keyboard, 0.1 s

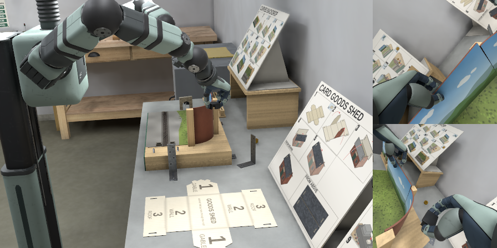R 66 401 1236, -15 95 28, 88 0 47, 26, tips 13 17 104, 20 56 105, 5 56 105, -9 37 47. L 56 419 1475, 12 99 -1, -99 12 -5, 0, tips 13 -33 104, 20 -45 105, 6 -44 106, -8 -32 50. Base. Camera 590, -2 35 94, 100 5 0

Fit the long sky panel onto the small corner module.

R> x15 L> d1 f4
